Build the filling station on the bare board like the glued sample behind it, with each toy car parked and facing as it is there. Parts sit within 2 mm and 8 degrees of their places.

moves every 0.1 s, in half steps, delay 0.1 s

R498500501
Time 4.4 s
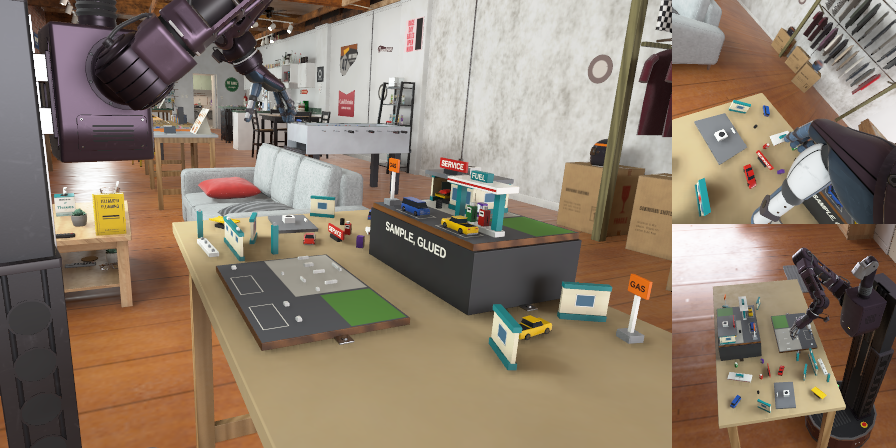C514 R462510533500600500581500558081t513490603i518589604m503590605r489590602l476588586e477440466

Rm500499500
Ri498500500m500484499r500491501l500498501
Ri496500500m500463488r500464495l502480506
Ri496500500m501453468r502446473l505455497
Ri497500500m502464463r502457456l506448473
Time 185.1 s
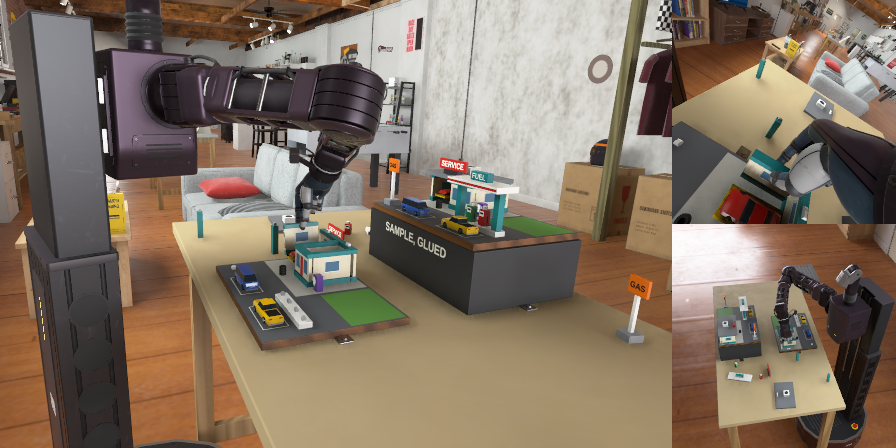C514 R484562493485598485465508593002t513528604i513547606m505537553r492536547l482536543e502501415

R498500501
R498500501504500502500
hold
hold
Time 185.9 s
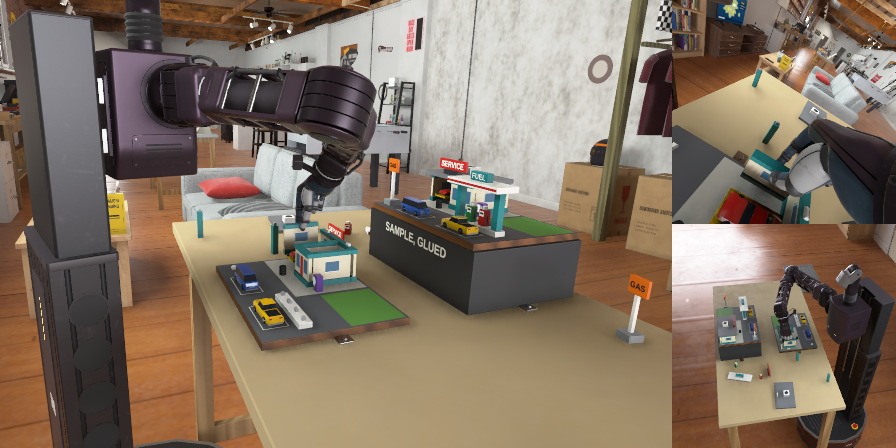C514 R484562493481598494464499593002t513528604i513547606m505537553r492536547l482536543e500502411

R510504506501498506500
R505506504
R501508502
R498510501
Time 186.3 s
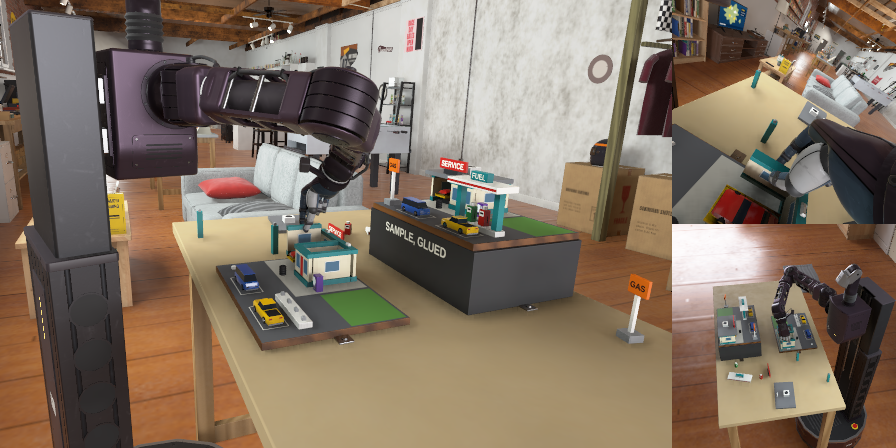C514 R486563494478597495463497593002t513528604i513547606m505537553r492536547l482536543e501502413

R498512501
R498510501
R498508501
R498506501
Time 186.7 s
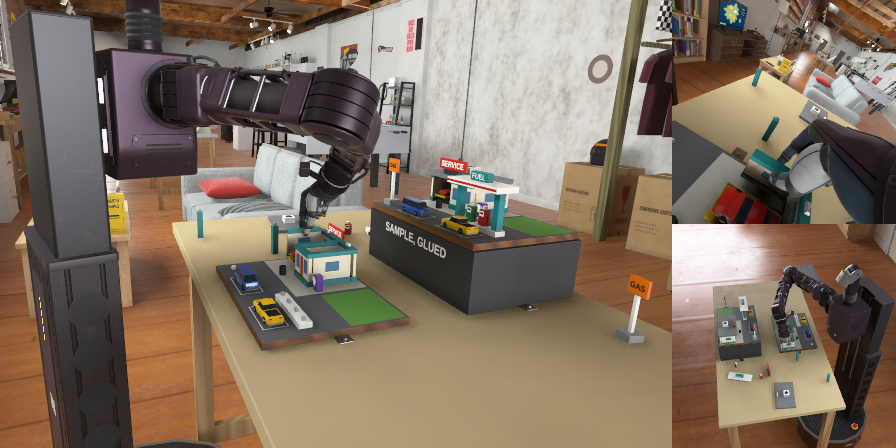C514 R486565493478597495463497593002t513528604i513547606m505537553r492536547l482536543e501502413

hold
R499500503
hold
hold
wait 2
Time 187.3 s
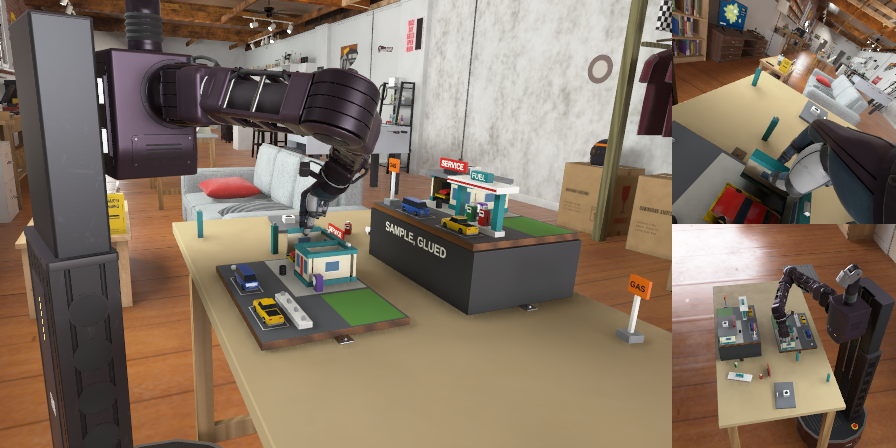C514 R486565494478597495463497593003t513527604i513547606m505537553r492536547l482536543e501502413

hold
Rt501507498i501492497
Rt500501500i500499500
Rt500498500i500502500
Rt500496500i500504500
Rt500492500i499510500m500500501r500499501l500499501
Rt500482500i499520499m500499504r500500503l500500502
Rt500488500i499517500r500499504l500499503
Ri500510500m500499506r500497504l501498505
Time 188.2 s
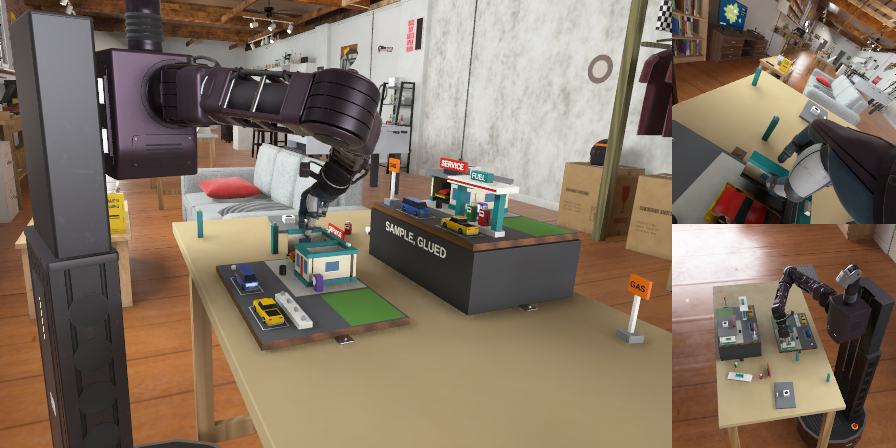C514 R486565494478597495463497593017t513518605i513558606m505537554r492536548l482535544e501502413

Rm500500505r500498505
Rm500500505l500500502
R498494501r500501503l500500501
R498478504r500500501l500500501
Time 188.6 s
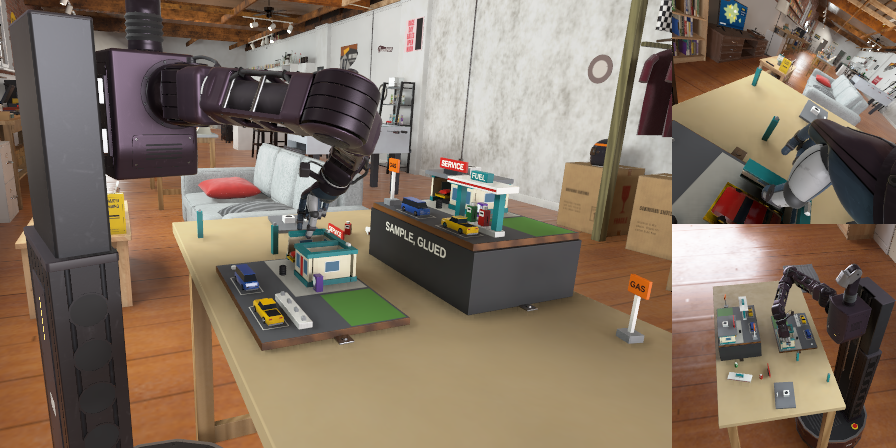C514 R486565494478597495463497593029t513511604i513568606m505536561r492533554l482533548e501502413

R496468516502498499500r500500501
R489472541501492497500
R486482563501486495500l500500501
R484490581502476492500
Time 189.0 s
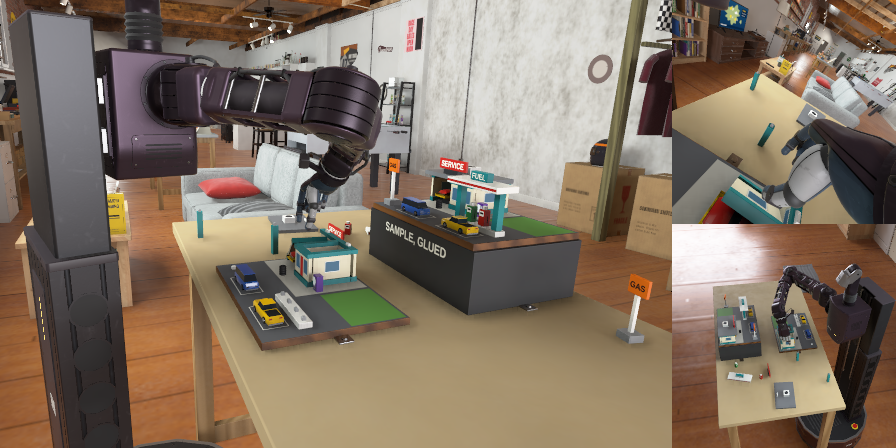C514 R485560496479598495462497592029t513511604i513568606m505536562r492534555l482533549e503501415

R481492584504466491500
R479496581507460489500
R480496578509458488500e535494602
R483498574509456488500e527494600
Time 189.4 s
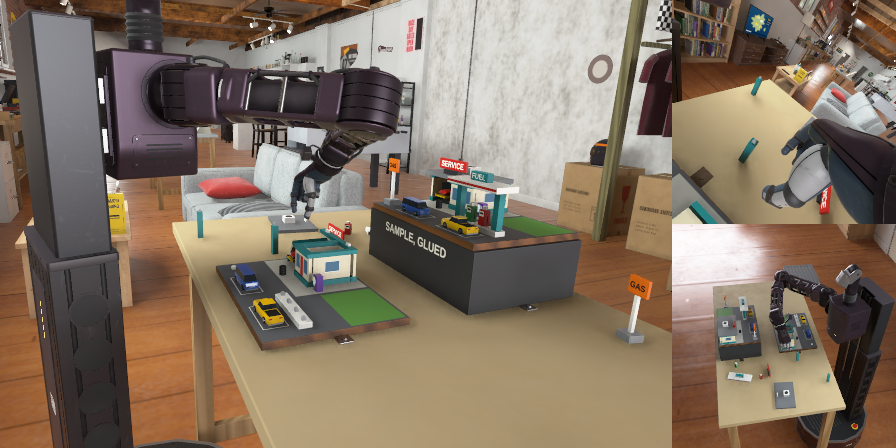C514 R482559512486599493444497583029t513511604i513568606m505536562r492534555l482533550e512501434

R483498574509456488500e519498598
R482500573510456490500e513504592
R480500574511456491500e507508593
R482500573511456491500e501506591
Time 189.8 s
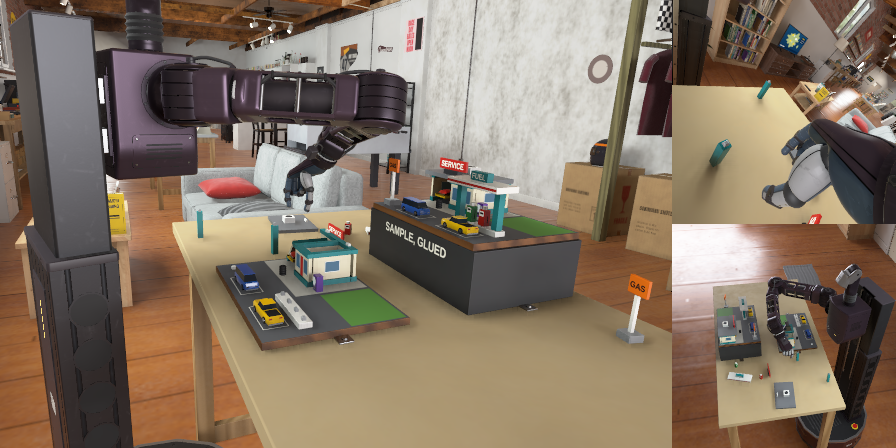C514 R480559526495600497422498563029t513511604i513568606m505536562r492534555l482533550e517500453

R482498573512456493500
R482498573514456492500
R482500573515456494500
R483500572515456494500
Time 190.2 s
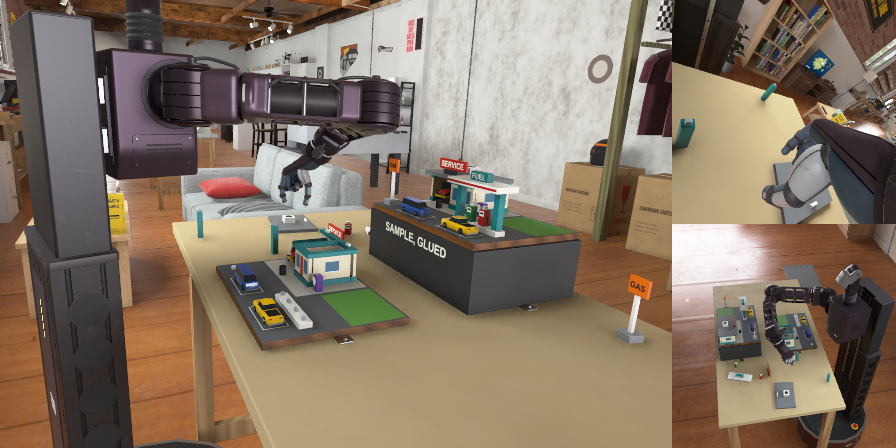C514 R477559540500600504407498537029t513511604i513568606m505536562r492534555l482533550e516502471

R484502573514456497500
R484502573514458497500
R483506572514458497500e468512581
R483508572515456498500
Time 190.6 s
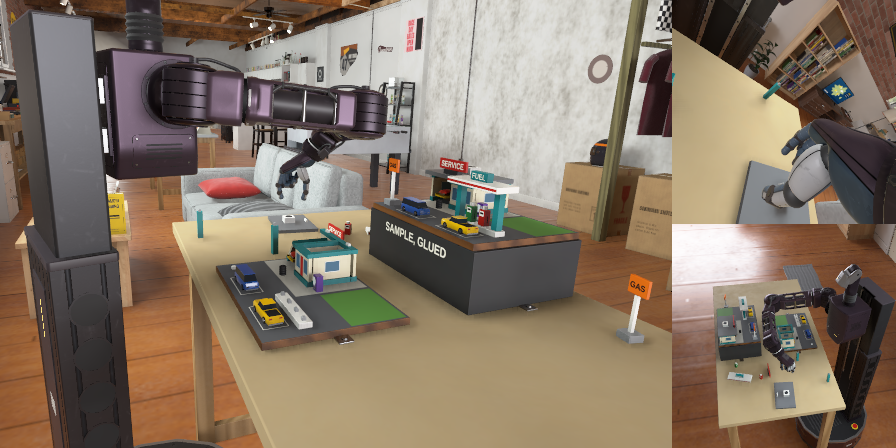C514 R474559555500599513400499508029t513511604i513568606m505536562r492534555l482533550e512506487

R484512569513458499500
R483516567514460501500e452502581
R486520561512468500500e451492572
R491526544509478500500e460494555
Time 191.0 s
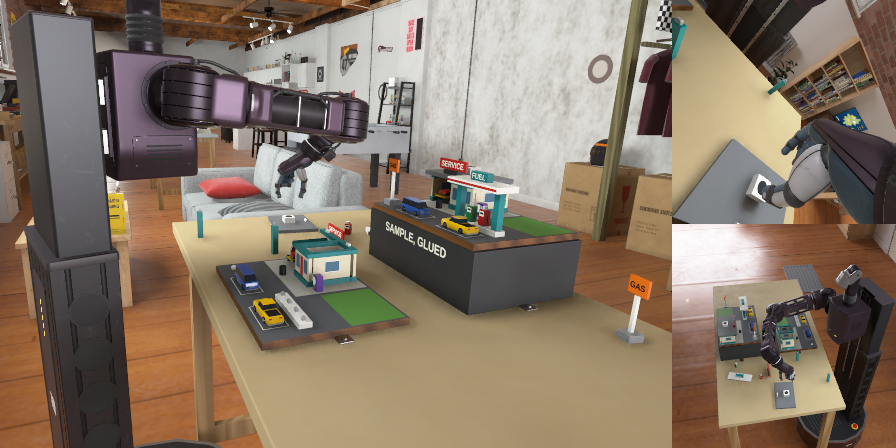C514 R472561568495598521402499480029t513511604i513568606m505536562r492534555l482533550e504509503

R494526526504490500500
R496520514
R497510506502498499500
hold
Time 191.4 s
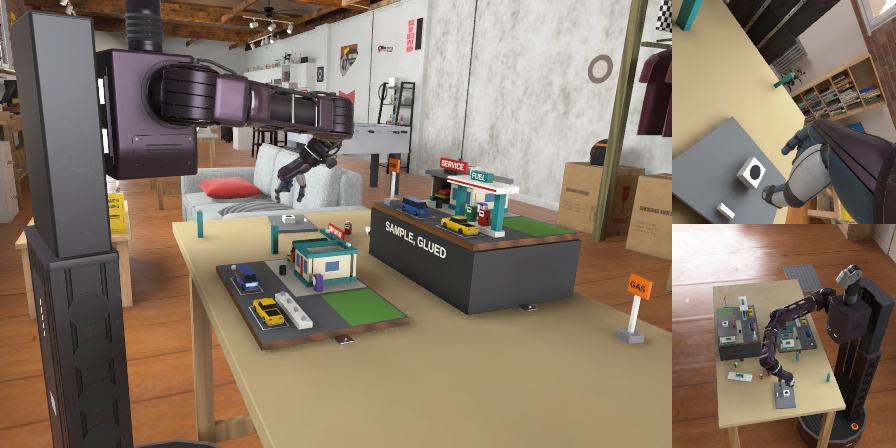C514 R470566575492597524405500470029t513511604i513568606m505536562r492534555l482533550e498509511

hold
hold
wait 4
R498522497
R500546496500502500500
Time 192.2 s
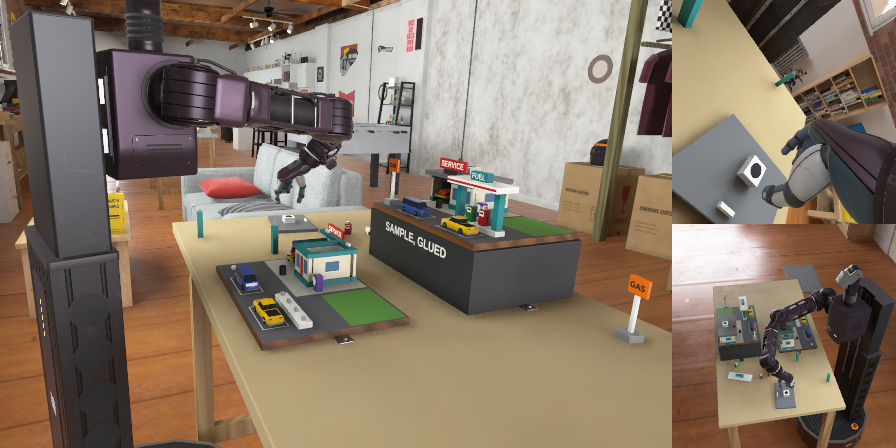C514 R470567576492597525405500469029t513511604i513568606m505536562r492534555l482533550e498509511

R500556496
R499548498
R497534499
R496522500
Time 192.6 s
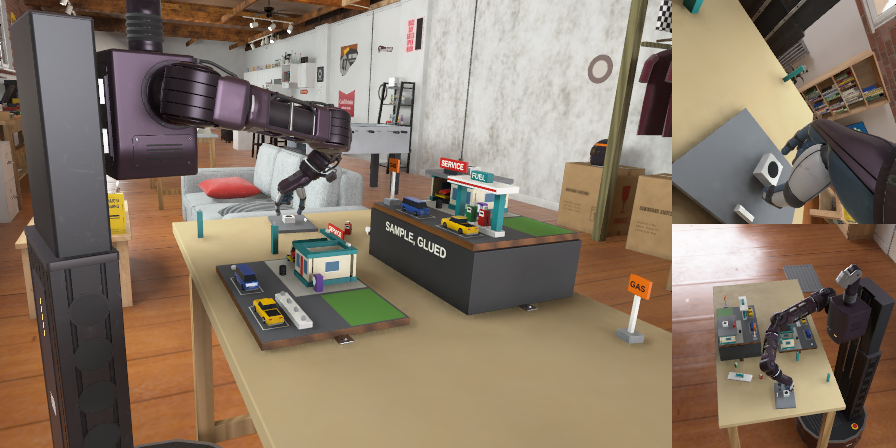C514 R471576575492597525405500470029t513511604i513568606m505536562r492534555l482533550e496515511

R497510499
R497506499
hold
hold
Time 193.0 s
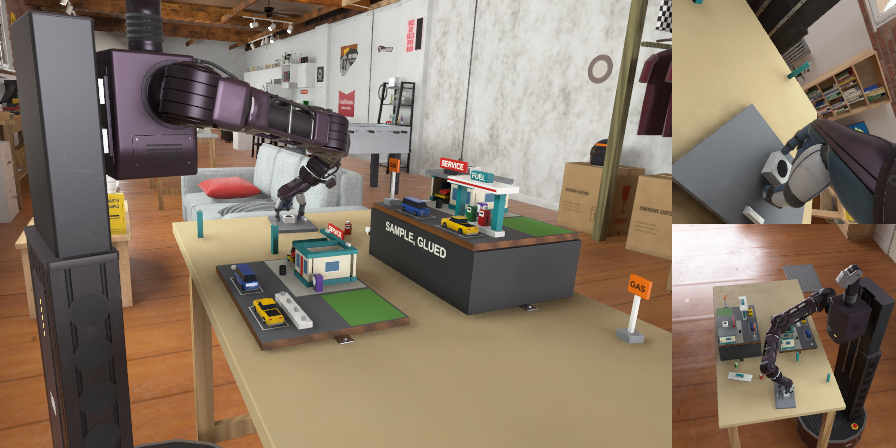C514 R471579575492597525405500470029t513511604i513568606m505536562r492534555l482533550e495517511

hold
Rt500505500i500495500
hold
Rt500505500i500495500
Rt500504500i500493500
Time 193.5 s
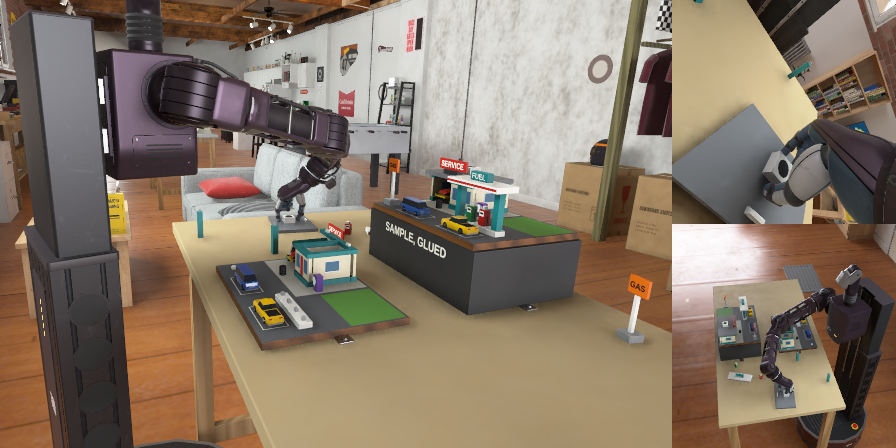C514 R470579575492597525405500470024t513514604i513564606m505536562r492534555l482533550e495517511

Rt500504500i500493500
Rt500504500i500493499
Rt500504500i500495499
Rt500503500i500495499
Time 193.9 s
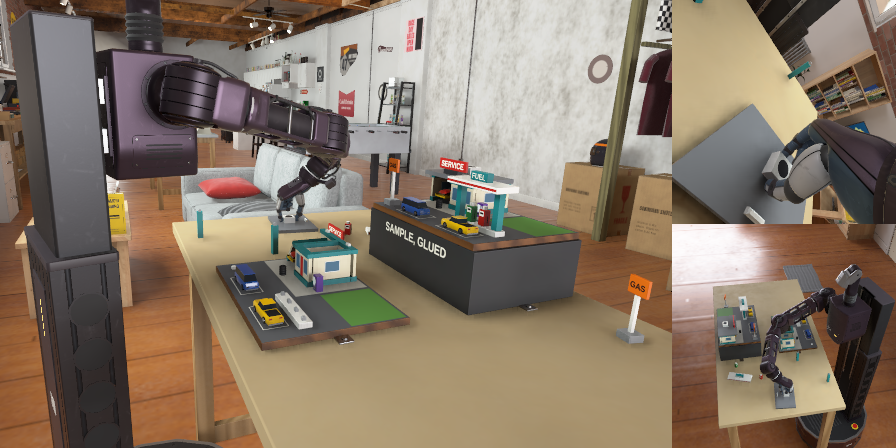C514 R470579575492597525405500470017t513518605i513558606m505536562r492534555l482533550e495517511

Rt501510498i502489497m500500498r500500499l500500499
Rt501516496i503482495m500500497r500500497l501500498
R498496501t502518495i503481494
R497482499t501519495i502481494m500500497l501500498e504482500
R497464499500502500500m500500497r500500498l500500498
R498444497500512500500r500500498l500500498
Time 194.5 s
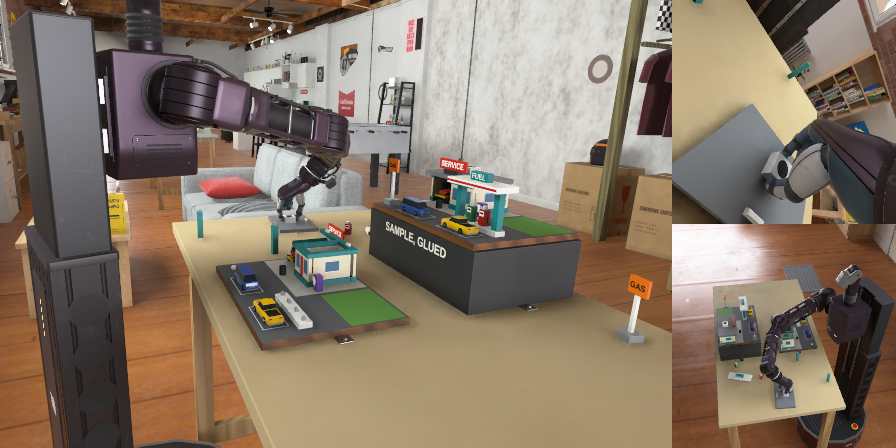C514 R470578575492597525405500470015t513519605i513556605m506536559r492534553l483533548e496517511

R500434496500526500500m500500497r500500498l500500498
R504432491500540500500
R505436485500552500500m500500497r500500498l500500498e547446445
R507440480500558500500
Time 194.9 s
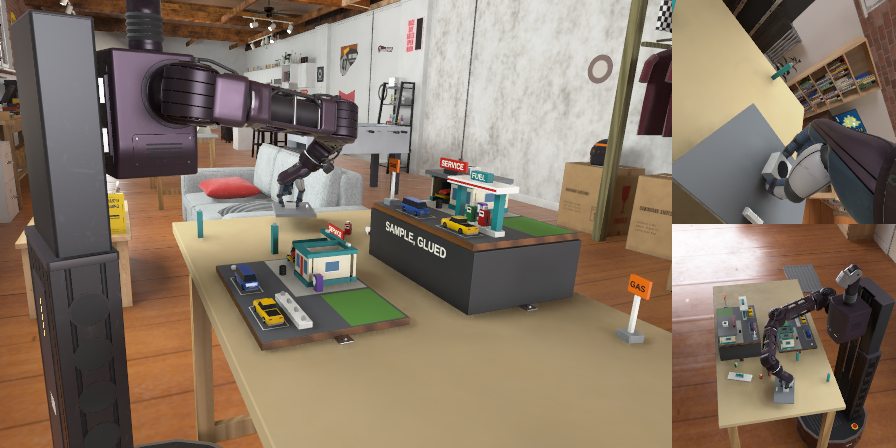C514 R471567574496597526401500484015t513519605i512556605m506536556r492533551l482533546e501509506

R509446476500560500500
R513450470500562500500m500501499r500501498l500501499
R516458463500562500500e528430436
R520466459500560500500e518418439
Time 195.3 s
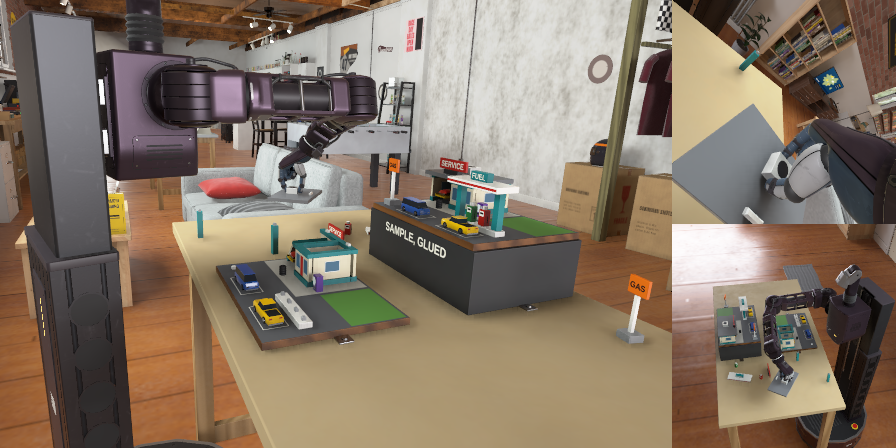C514 R474556570507597525403501524015t513519605i512556605m506537554r492534549l482534544e509498494

R524474457500560500500e507410448
R524484454500562500500r499501499l500501499e492400458
R526488453500562500500e479394471
R522494453499556503500e477414476
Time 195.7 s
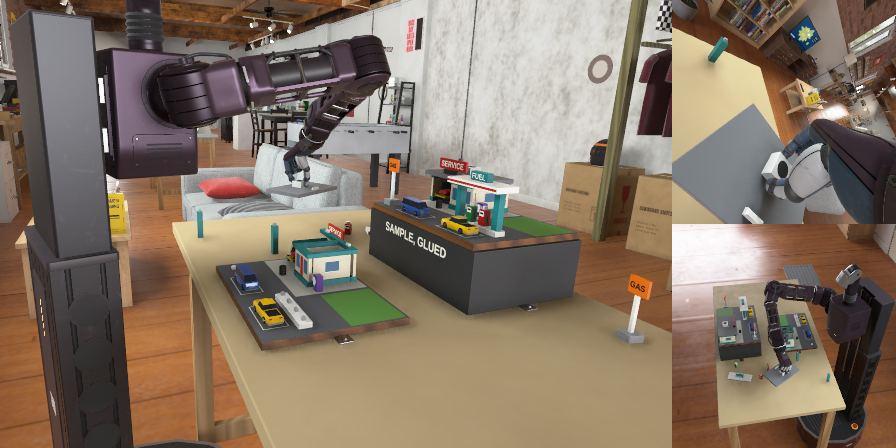C514 R479551561517596521420501561015t513519605i512556605m506537553r492535547l482535543e511481484

R517496458499550503500e498468464
R517498458499550503500e524526445
R525500458500556500500
R528498456500558500500
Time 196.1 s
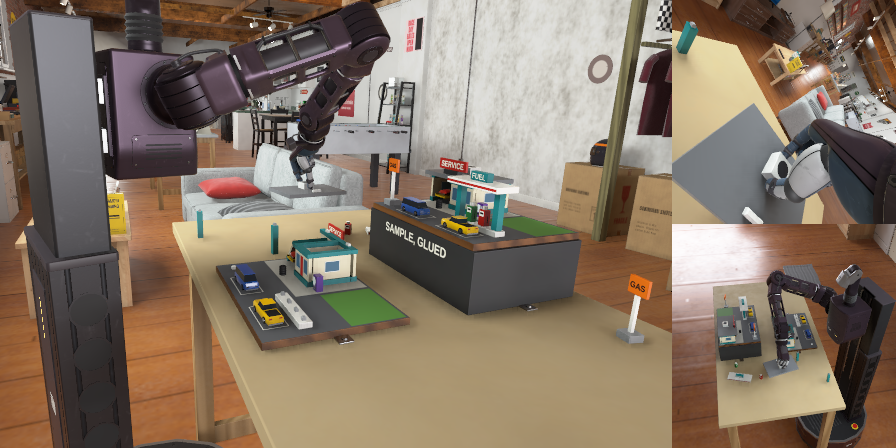C514 R483551552521597514446500584015t513519605i512556605m506537553r491535547l482535543e511473476

R527498455502558499500
R524500457502550499500
R521508460499536498500
R515512470497518499500
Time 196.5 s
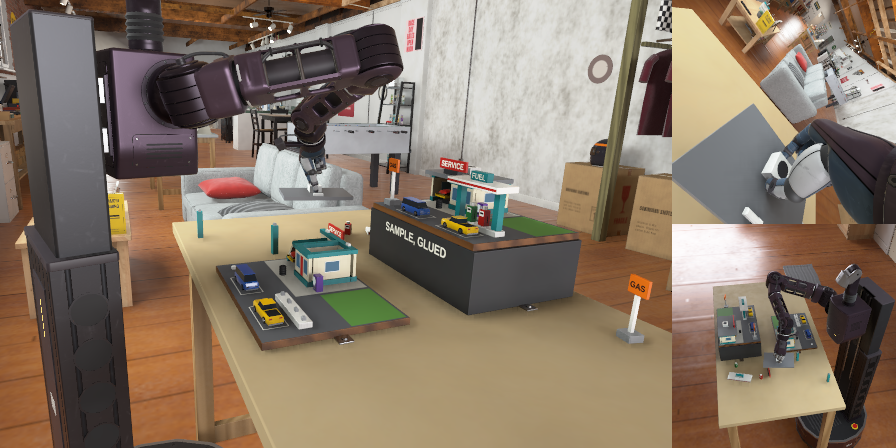C514 R489551543525597506480499598015t513519605i512556605m506537553r491535547l482535543e515482465

R507508484
R501502497500502500500
hold
R497498502
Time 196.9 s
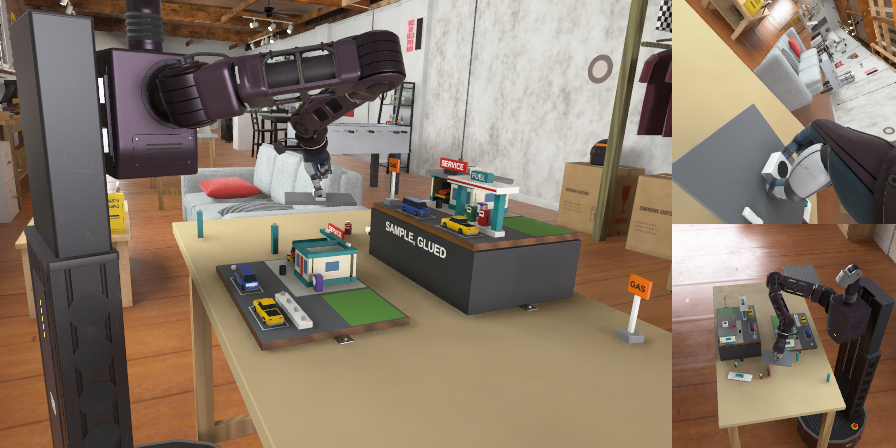C514 R491553539526597503489500599015t513519605i512556605m506537553r491535547l482535543e516484462

hold
hold
B499500497
B497502488
B493504474
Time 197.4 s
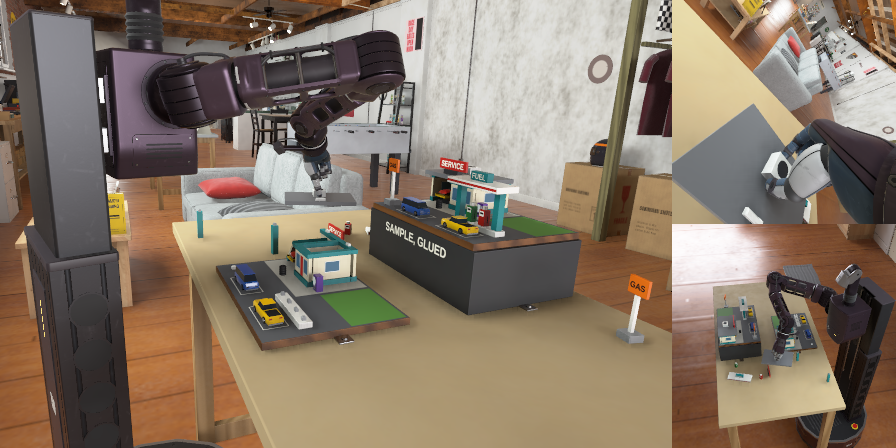C514 R491553539526597503489500599015t513519605i512556605m506537553r491535547l482535543e515484462

B489506458
B486507446
B484509435
B482510429
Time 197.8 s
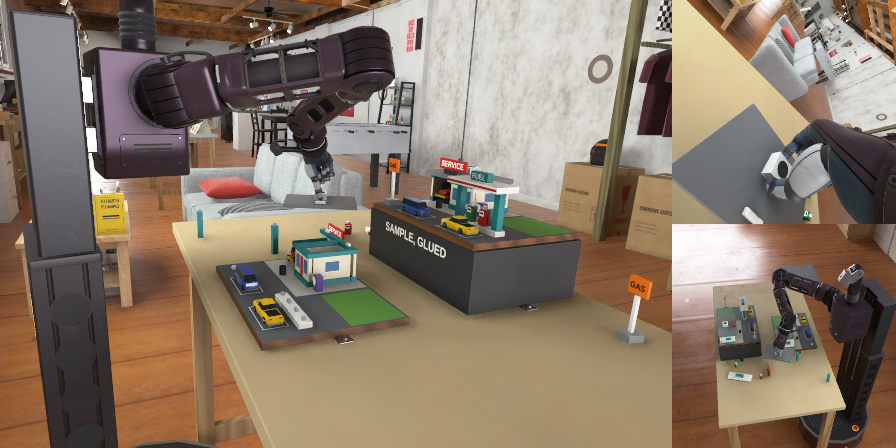C514 R493553528526597500500500600015t513519605i512556605m506537553r491535547l482535543e508484449

B481510425
B481510425
B482510427
B484510435
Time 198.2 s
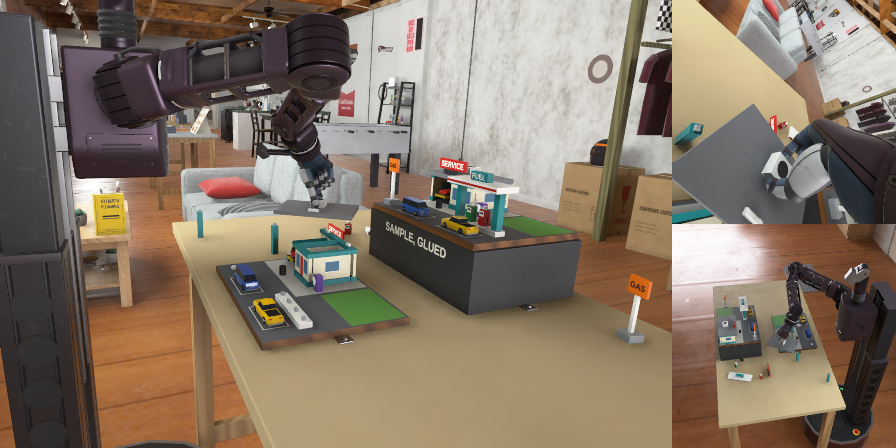C514 R492553506525597495521500598015t513519605i512556605m506537553r491535547l482535543e490484425

Rt500519494r500501500 B486508444
B488506456
B492504469
B496502485
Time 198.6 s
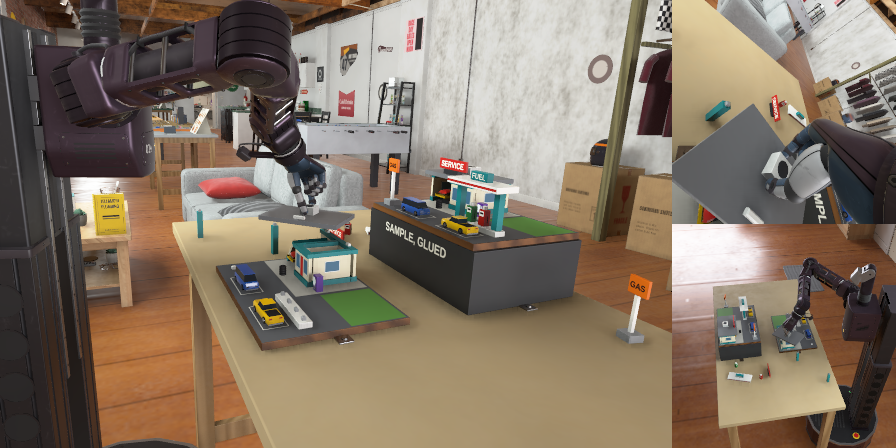C514 R487553490524597490537500593015t512519604i512556605m506537553r491536547l482535543e472484410

hold
hold
hold
hold
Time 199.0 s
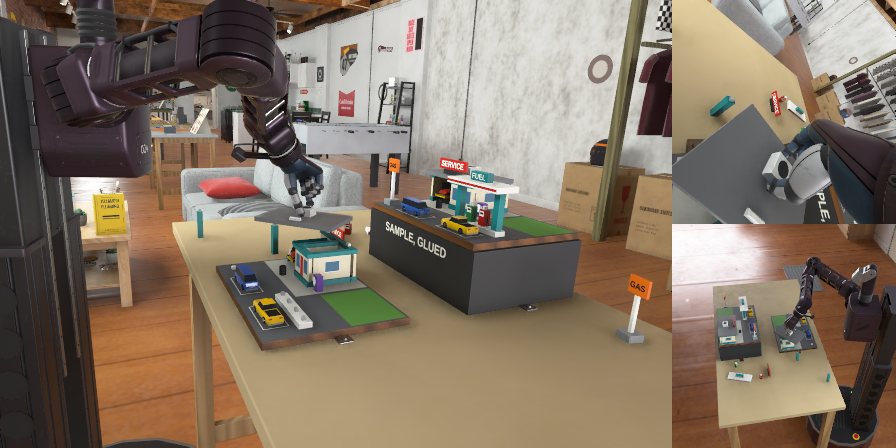C514 R487553487524597490540500592015t512519604i512556605m506537553r491536547l482535543e469484408

hold
R508498491500520500500
R519498480500540500500
R525498474500556500500
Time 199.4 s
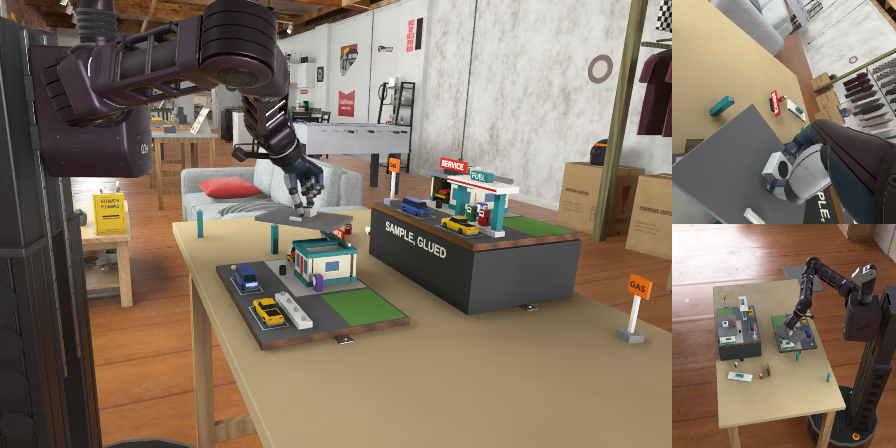C514 R487553487523597489543500590015t512519604i512556605m506537553r491536547l482535543e470484408

R523500475499562498500
R522500478499564498500e514506524
R521504481499564498500e515492535
R515508487500550500500e513482539
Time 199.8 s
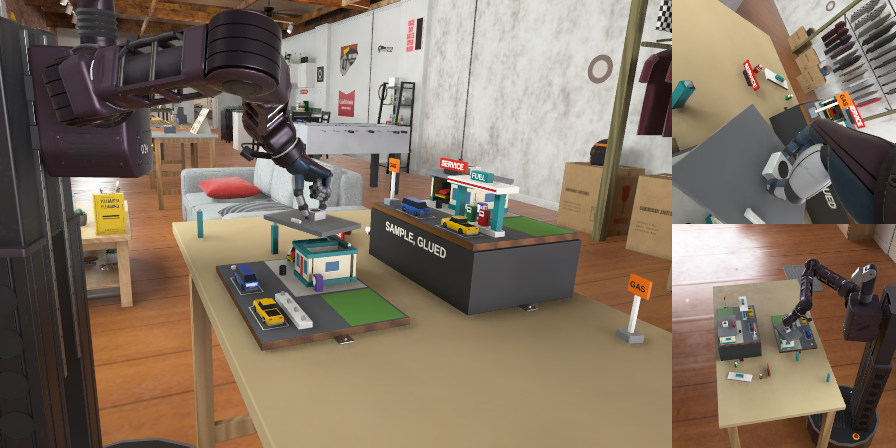C514 R492553481517597481574500567015t512519604i512556605m506537553r491536547l482535543e471487410

R511514491499536498500e511480535
R504512495497520499500e508482526
R501508497498512501500e504486519
R499504498500506500500e501492511
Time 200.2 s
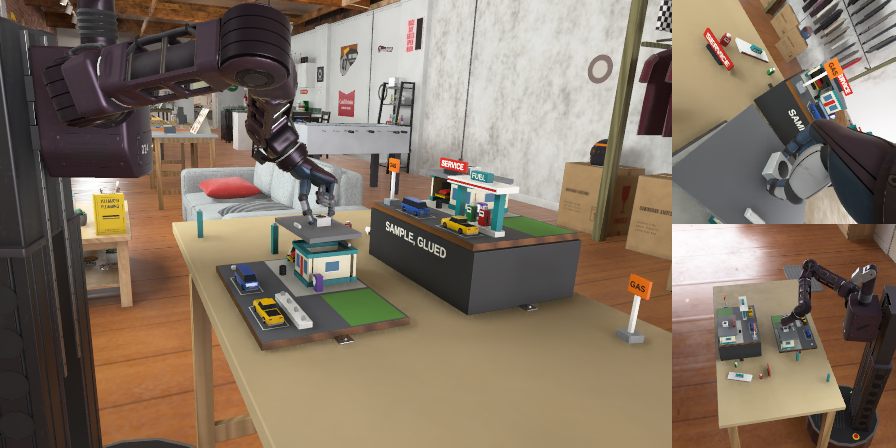C514 R495555479512597477589500545015t512519604i512556605m506537553r491536547l482535543e473484417

R500502500500506500500
hold
R498500501
hold
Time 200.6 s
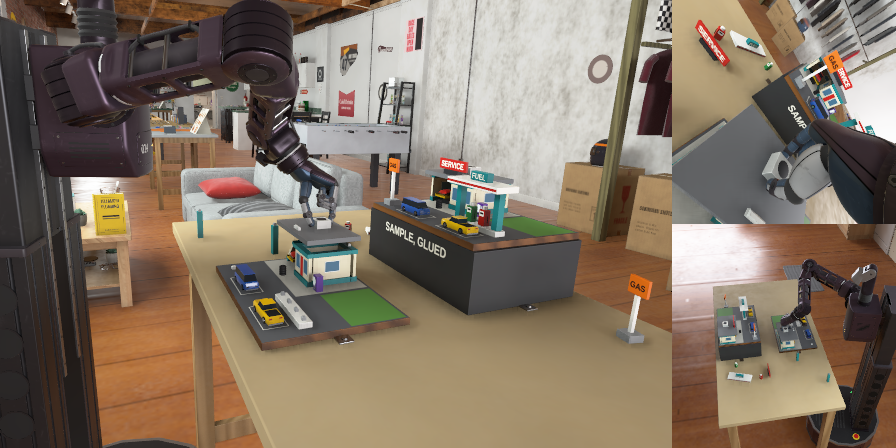C514 R495556478511597476591500541015t512519604i512556605m506537553r491536547l482535543e474483418

R498500501500502500500
hold
hold
hold
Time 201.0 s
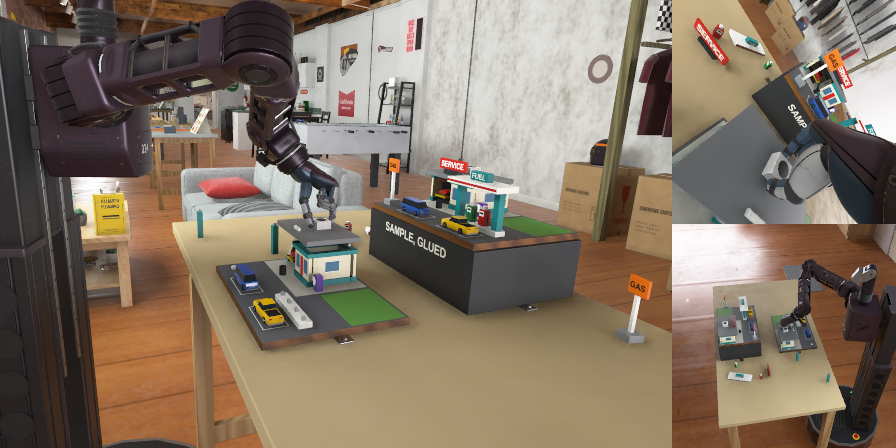C514 R495557478510597476592500540015t512519604i512556605m506537553r491536547l482535543e474483418

hold
hold
R498498504
hold
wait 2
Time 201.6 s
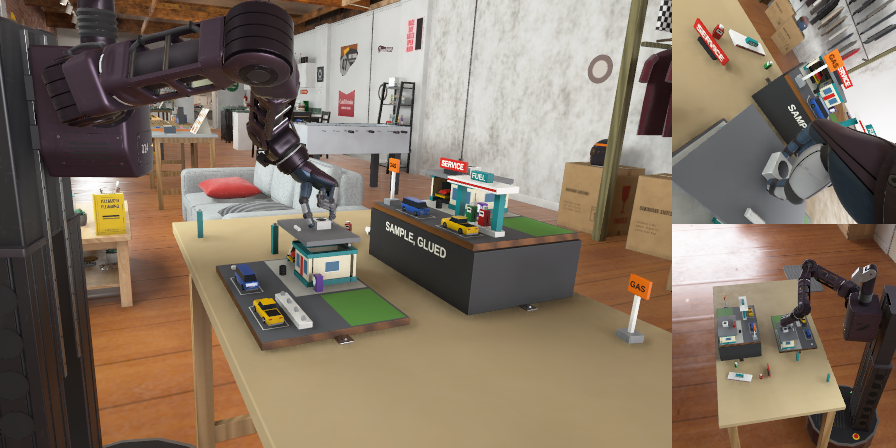C514 R495557478510597476592500540015t512519604i512556605m506537553r491536547l482535543e474483419

hold
R498502504
R498506504499502498500
R499510503
R498512501
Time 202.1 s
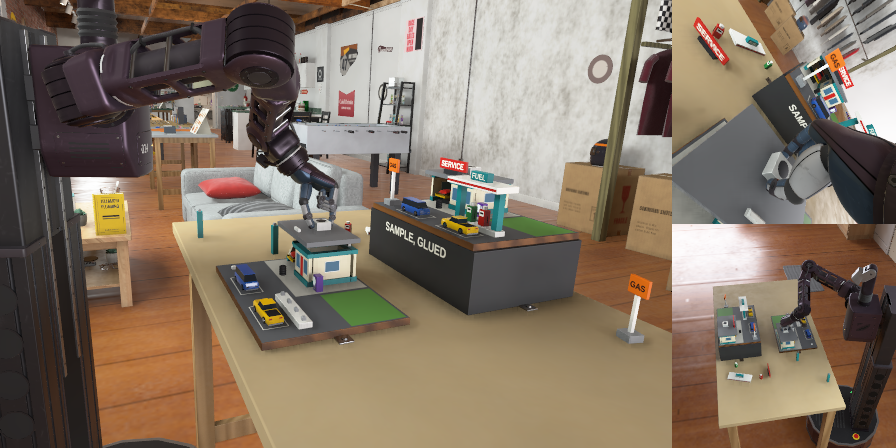C514 R495557479511596476592500540015t512519604i512556605m506537553r491536547l482535543e474484419

R498512501t502519495
R498510501
R499508503
R498506504
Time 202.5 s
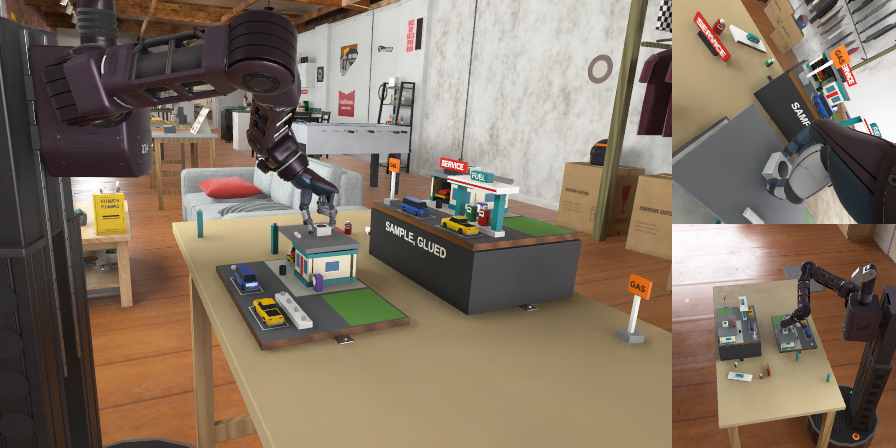C514 R495560479511596476592500539015t512519604i512556605m506537553r491536547l482535543e475486420

hold
R497500502
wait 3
R498496501
hold
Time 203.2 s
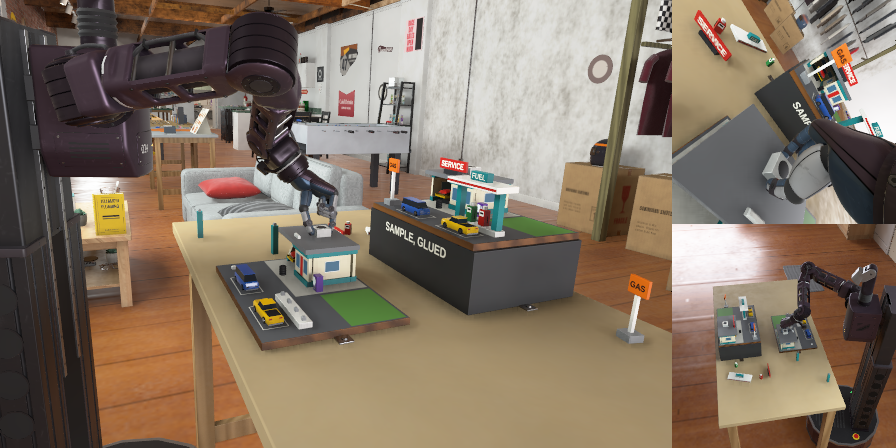C514 R495560479511596476592500539015t512519604i512556605m506537553r491536547l482535543e475486420

R498496501500498500500
hold
R498498501500498500500
R497500502
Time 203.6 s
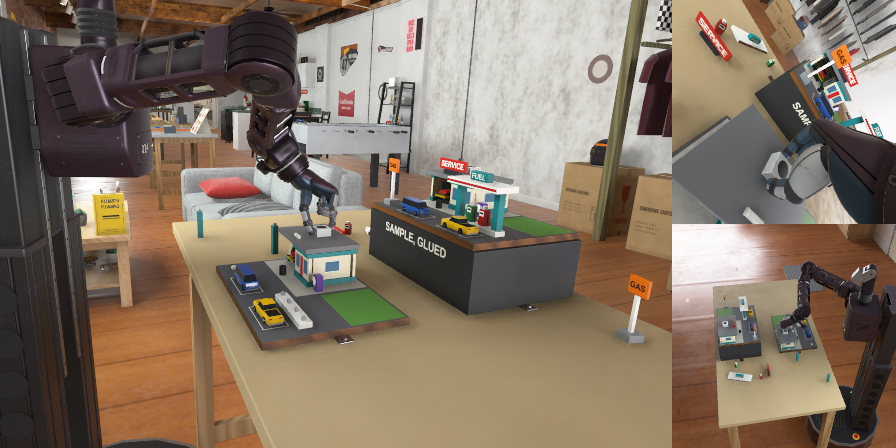C514 R495560479511596476592500540015t513519604i512556605m506537553r491536547l482535543e475486419

hold
hold
hold
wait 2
R498482501
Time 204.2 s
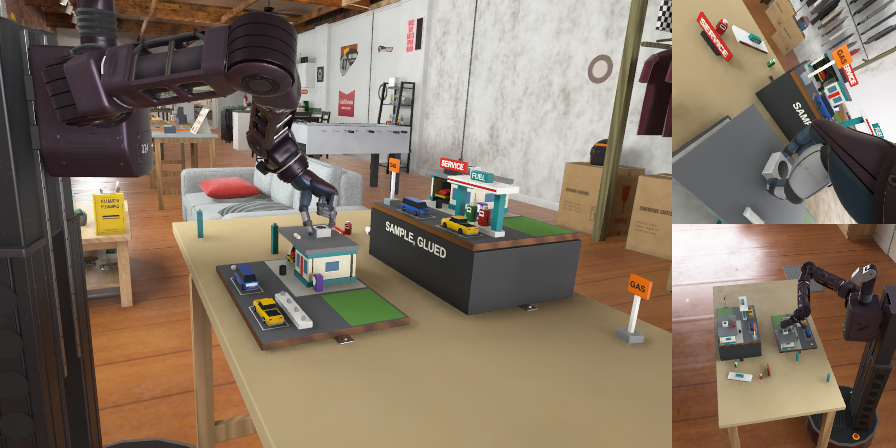C514 R495560478511596476591500540015t513519604i512556605m506537553r491536547l482535543e475486419

R498466501
R502456492
R509460479e481470471
R522472453e472478447
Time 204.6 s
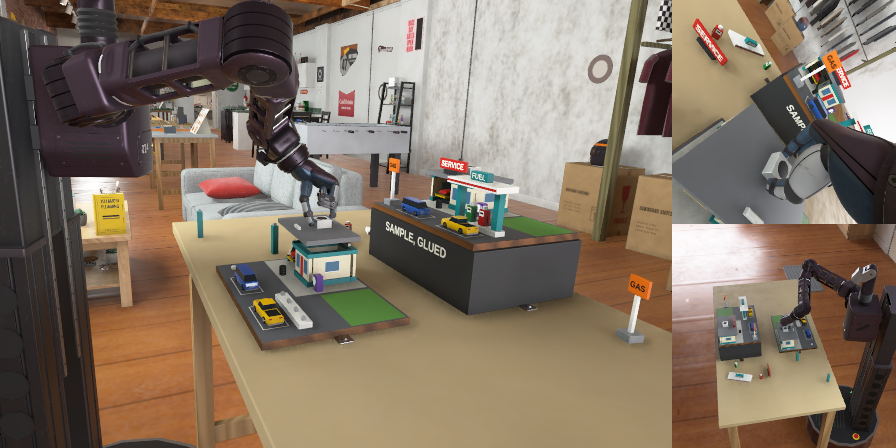C514 R495555478511596476591500541015t513519604i512556605m506537553r491536547l482535543e474483418

R533482428e461486428
R544488404e448502405
R550490391e438524395
R554494381e432540396
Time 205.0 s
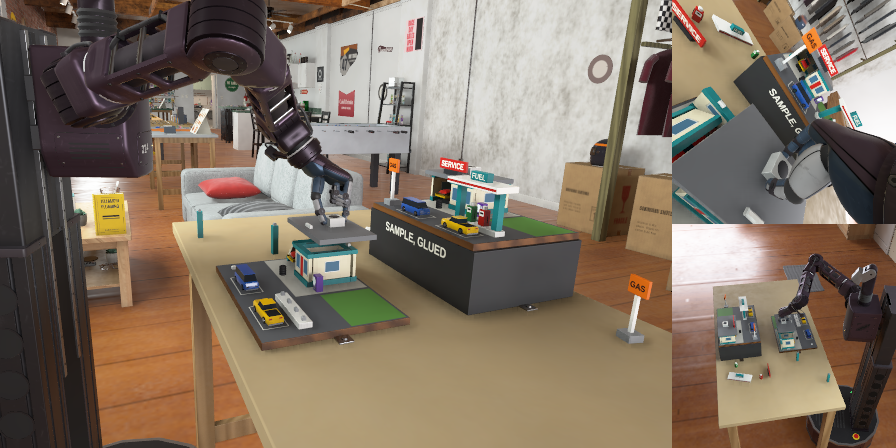C514 R502551463511597476591500541015t513519604i512556605m506537553r491536547l482535543e467480405

R554498381e431548408
R555498379e431532424
R555498379e440524442
R556496380e449528455
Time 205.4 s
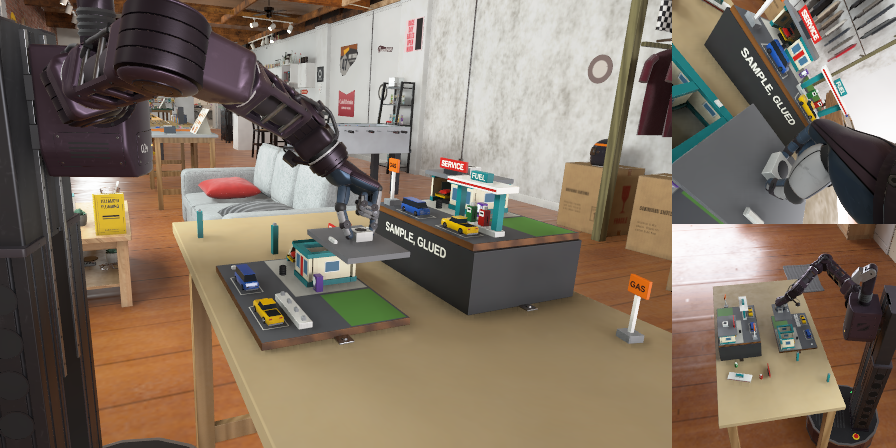C514 R513552439510597476591500540015t513519604i512556605m506537553r491536547l482535543e454488387

R558496380e456526463
R555504379e471518477
R555512379e484508488
R554528384
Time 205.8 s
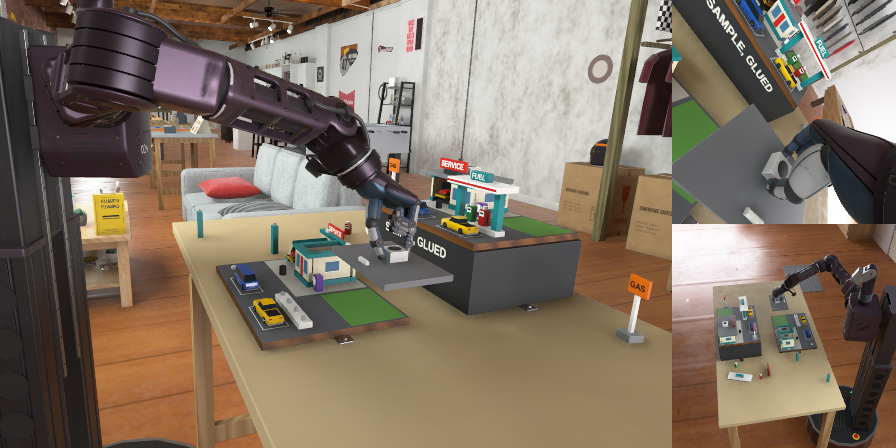C514 R524552415510597476591500540015t513519604i512556605m506537553r491536547l482535543e445492380

R549546396
R540568420
R527576446
R515568473
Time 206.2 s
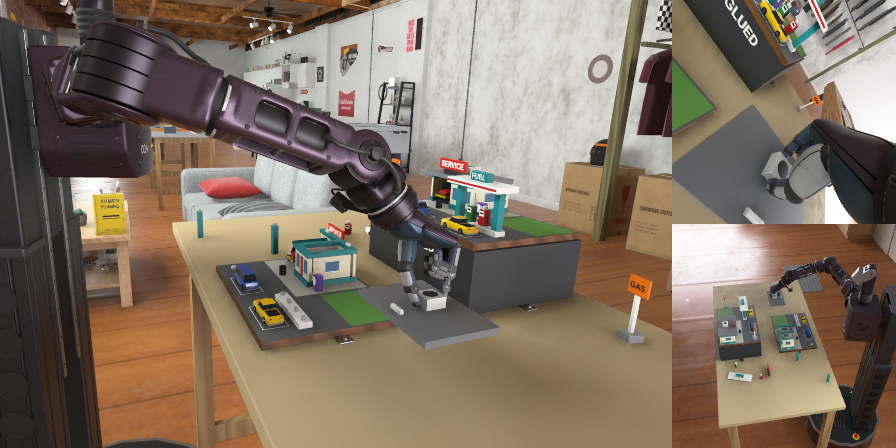C514 R533562396510597476592500540015t513519604i512556605m506537553r491536547l482535543e446495381

R504550491
R498530501
R497518502
hold
